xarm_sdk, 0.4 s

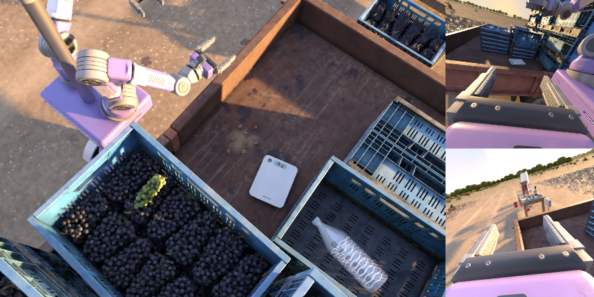R 364 -395 579, 99 -10 -7, -10 -99 -6, 94. L 447 61 387, -18 -98 -11, -98 18 4, 94. Camera -335 -914 1820, 30 21 -93, 62 -78 3
right.set_servo_cartesian([363.7, -394.8, 579.5, -141.7, -84.5, -44.1])
right.set_gripper_position(850)
left.set_servo_cartesian([447.0, 61.2, 387.2, 159.9, -83.2, -80.2])
left.set_gripper_position(850)

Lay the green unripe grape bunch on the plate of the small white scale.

right.set_servo_cartesian([363.7, -394.8, 584.5, -141.5, -84.5, -44.3])
left.set_servo_cartesian([446.9, 61.3, 392.2, 159.8, -83.2, -80.1])
